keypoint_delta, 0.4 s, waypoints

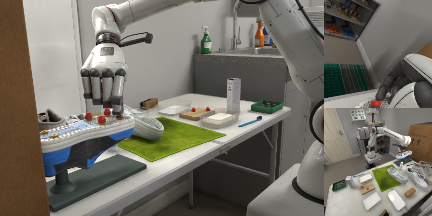R -118 215 774, 2 99 -12, 6 -12 -99, 3, tips 24 48 155, 26 82 156, 9 62 101, -14 58 90, -30 56 81. Base. Camera 1072, -1 24 97, 100 3 0

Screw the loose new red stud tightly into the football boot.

R509501500492499498471500511t500505498i500497499m500500497r500501498l500501498 B500500500
